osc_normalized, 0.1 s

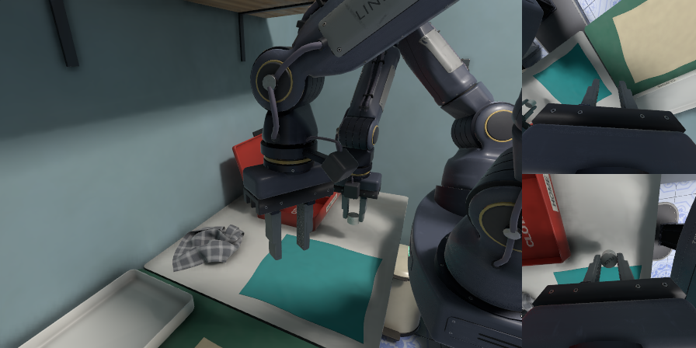R 314 -49 78, 0 -14 -99, -100 1 0, 29. L 332 315 210, 0 -1 -100, 57 82 0, 35. Base. Camera 190 631 451, 47 -81 -36, -87 -49 -4

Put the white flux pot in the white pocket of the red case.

[0.088, -0.099, 0.020, 0.002, -0.003, 0.001, 0.99, 0.000, 0.000, 0.000, 0.000, 0.000, 0.000, 0.36, 0.000, 0.000, 0.000]
